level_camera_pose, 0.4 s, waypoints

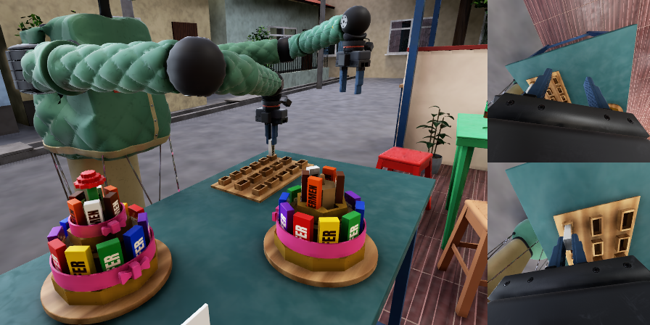R 92 310 1080, 0 100 0, 79 0 -61, 13. L 353 125 1026, 0 100 0, 38 0 -93, 62. Base. Camera 391, -1 34 94, 100 4 0
R523577520500600500579500439013 L588531507500600500538500407062 B500500500

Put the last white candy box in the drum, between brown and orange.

R523567518500600500578500437009
